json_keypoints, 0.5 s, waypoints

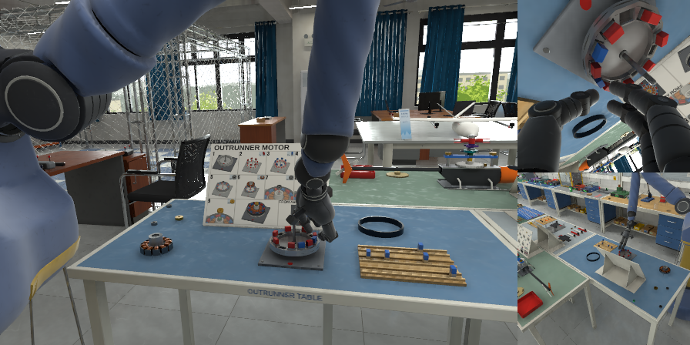R 391 -698 71, 63 -11 -77, 67 58 47, 12, tips 0 -18 177, 15 17 178, -15 16 177. Base. Camera -493 -601 441, 97 6 -23, 6 -100 -4
{"arm": {"points": [315.4, -684.8, 163.5, 380.2, -707.0, 63.6, 401.7, -688.3, 78.6], "thumb": [0.0, -18.2, 176.5], "index": [15.2, 17.0, 178.2], "middle": [-15.2, 15.9, 177.4]}, "base": [0.0, 0.0, 0.000]}

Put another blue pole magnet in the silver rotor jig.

{"arm": {"points": [265.4, -876.2, 163.7, 335.2, -882.8, 65.0, 352.1, -859.5, 80.8], "thumb": [0.0, -18.0, 176.2], "index": [15.2, 18.0, 178.2], "middle": [-15.2, 17.0, 177.8]}, "base": [-0.1, 0.1, 0.000]}
